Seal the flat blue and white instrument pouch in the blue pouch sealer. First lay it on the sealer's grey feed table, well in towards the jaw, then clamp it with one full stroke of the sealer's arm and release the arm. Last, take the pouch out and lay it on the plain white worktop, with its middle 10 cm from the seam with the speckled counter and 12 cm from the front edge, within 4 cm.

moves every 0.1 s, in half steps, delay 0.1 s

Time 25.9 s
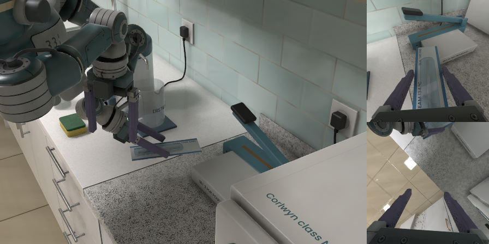C530 R459627451494600504595507469080e439574400 L481676513578562514518500402069e458612547

L411536552500522500500e427524571
L411536552500524500500e427516565
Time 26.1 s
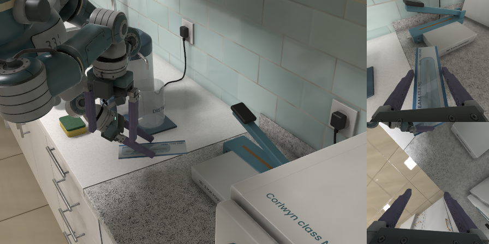C530 R459627452494600504595507469080e439574400 L471680519578562508510500400069e451615554

L411536552500524500500e426508559
L411536550500522502500e425504553
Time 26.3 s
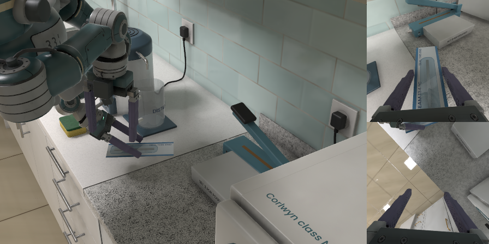C530 R460627452494600504595507469080e439574400 L462684524578562501501500400069e444617561

L417536548500520502500e428500542
L426538543500518500500e441504527
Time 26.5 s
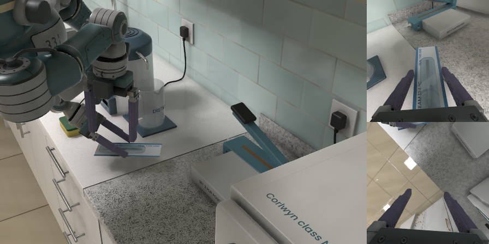C530 R459627452494600504595507469080e439574400 L452688530578563495493500400069e436618567

L444542535500512500500
L462546520
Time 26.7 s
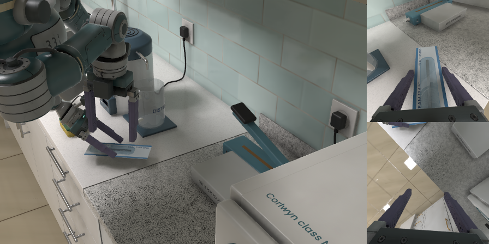C530 R459627452493600504595507469080e439574400 L444692535577563490486500401069e429618570

L481540510
L492530505500500502500
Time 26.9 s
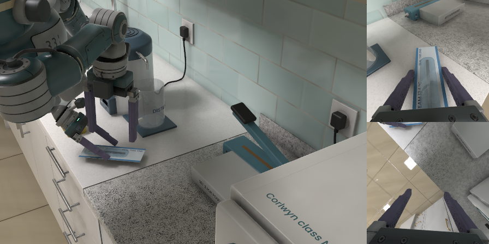C530 R460627452494600504595507469080e439574400 L440696537577563488484500401069e426620569

L500516502
hold
